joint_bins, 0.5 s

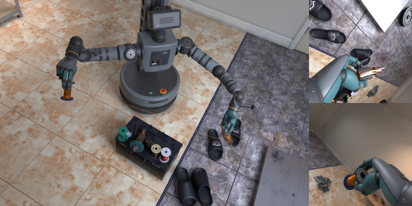R joints 22 91 34 87 68 -70 5, 407 -558 674, 57 -31 -76, 73 -23 64, 27, tips 16 24 123, 24 70 125, 6 63 125, -10 43 55, -22 42 50. L joints 69 41 -48 57 85 -67 126, 656 232 379, 62 -76 -19, -7 -29 95, 34, tips 16 -21 125, 24 -71 126, 6 -68 126, -10 -43 56, -22 -42 51. Torso joints 84. Camera 1254 -508 1595, -57 26 -78, 29 95 11

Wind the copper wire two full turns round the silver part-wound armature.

213 94 82 145 108 116 111 33 128 128 128 128 128 128 128 128 128 128 128 128 128 128 128 151 118 102 116 108 107 127 51 128 128 128 128 128 128 128 128 128 128 128 128 128 128 128 129
